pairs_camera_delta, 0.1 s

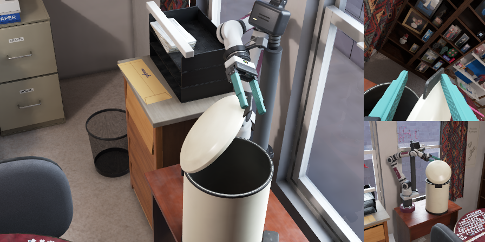R 179 -37 1337, 20 85 -48, -73 -20 -65, 58. Camera 1224, 1 -79 -61

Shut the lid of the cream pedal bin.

position x=+36 y=+38 z=+24 rotation rx=+1.0 ry=-6.3 rz=-0.9
